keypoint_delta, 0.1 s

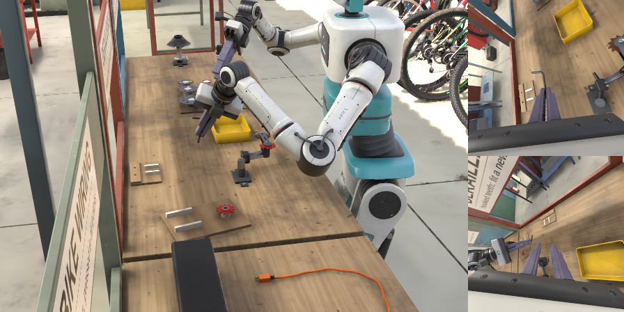R -65 554 1823, -41 64 -65, 11 74 67, 26. L -112 657 1587, -40 80 45, 91 41 8, 4. Base. Camera 799, -1 42 91, 100 2 0

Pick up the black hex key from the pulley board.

R500500500 L502491551501481530510483533
